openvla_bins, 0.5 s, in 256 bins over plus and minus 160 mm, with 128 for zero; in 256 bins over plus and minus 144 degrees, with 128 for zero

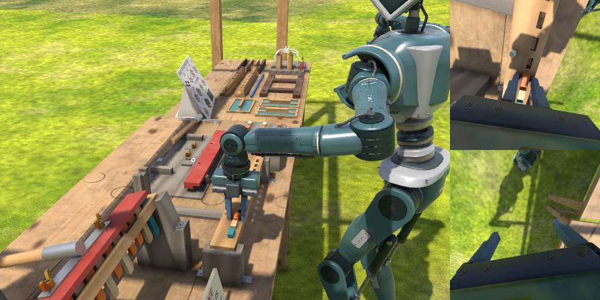R 636 -329 1678, 4 90 42, -99 9 -10, 110. L 30 165 1035, 2 90 43, 97 8 -21, 26. Base. Camera 703, -3 -90 -43

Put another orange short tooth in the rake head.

128 128 128 128 128 128 255 131 72 157 128 128 128 60 128 128 128
